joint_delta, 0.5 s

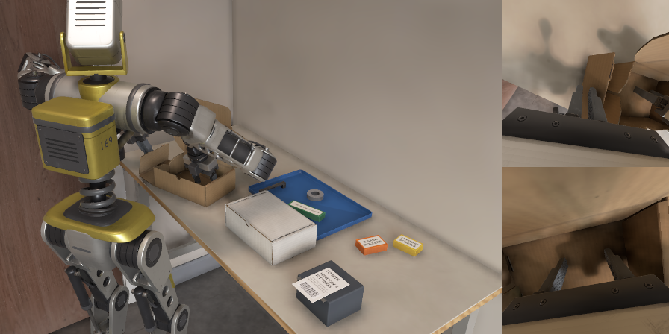R joints 41 33 -73 111 34 -90 84, 386 -113 17, 25 -6 -97, -23 -97 0, 69. L joints 89 49 -119 116 61 -40 70, 417 131 78, 28 -33 -90, -22 -94 28, 11. Torso joints 459. Base. Camera -962 -825 865, 82 33 -46, 38 -93 1

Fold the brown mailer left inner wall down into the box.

R493495491476493516496501 L439503564561333492656530 T499 B500500500
